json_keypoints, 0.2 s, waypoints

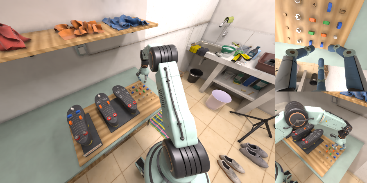R 539 -288 126, 0 1 -100, 94 -33 -1, 42, tips 0 -29 146, 25 15 146, -25 15 147. Base. Camera 35 163 714, 53 -40 -75, -60 -80 0
{"arm": {"points": [539.1, -289.0, 245.7, 509.4, -277.6, 125.9, 568.3, -298.3, 125.5], "thumb": [0.0, -28.9, 146.4], "index": [25.3, 14.8, 146.2], "middle": [-25.3, 15.0, 146.7]}, "base": [0.0, 0.0, 0.000]}

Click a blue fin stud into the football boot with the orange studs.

{"arm": {"points": [544.5, -308.3, 204.1, 516.6, -294.3, 84.1, 572.7, -322.3, 84.2], "thumb": [0.0, -29.5, 146.3], "index": [25.4, 14.8, 146.1]}, "base": [-0.2, -0.2, 0.000]}
